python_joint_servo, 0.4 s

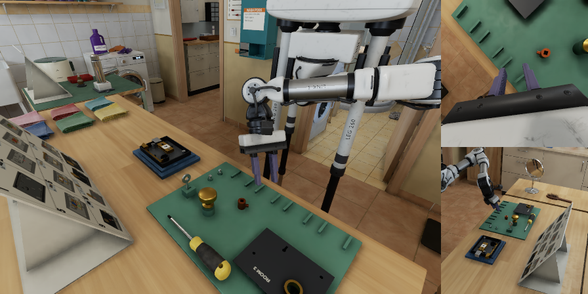R joints -60 108 85 139 96 96 -126, 617 13 63, 31 34 -89, 74 -67 0, 35. Torso joints 599. Base. Camera 1050 165 435, -70 -48 -52, -56 83 -1
arm.servo_j([-1.049, 1.888, 1.478, 2.421, 1.679, 1.682, -2.207])
arm.gripper.move(0.035)
torso.move(0.599)
base.move(0.000, 0.000, 0.000)

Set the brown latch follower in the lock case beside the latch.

arm.servo_j([-1.121, 1.844, 1.455, 2.424, 1.778, 1.531, -1.771])
arm.gripper.move(0.032)
